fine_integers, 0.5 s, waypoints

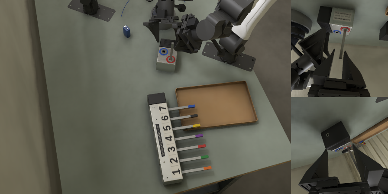R 133 74 69, 66 25 -71, -9 96 25, 75. L 189 132 136, 7 -81 -58, 100 10 -1, 28. Camera 803 286 985, -41 -19 -89, -41 91 -1
13333,7416,6931,88,23902,3489,7500,18897,13171,13600,15551,17202,-8089,2822

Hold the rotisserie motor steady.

13298,8291,5222,-1479,23454,1872,7500,19282,11393,11697,15165,17581,-7676,2825
